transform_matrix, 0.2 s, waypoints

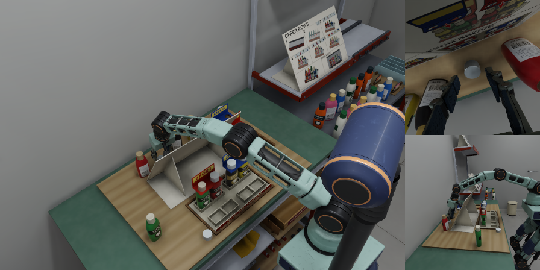R 778 159 81, 34 -6 -94, 16 99 0, 53. Base. Camera -199 662 1239, 57 -43 -70, -65 -76 -6
matrix: -0.928 0.159 0.338 0.778 0.148 0.987 -0.058 0.159 -0.343 -0.004 -0.939 0.081; gripper: 0.053
base: 0.000 0.000 0.000

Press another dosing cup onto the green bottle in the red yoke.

matrix: -0.927 0.160 0.339 0.781 0.149 0.987 -0.058 0.158 -0.344 -0.003 -0.939 0.074
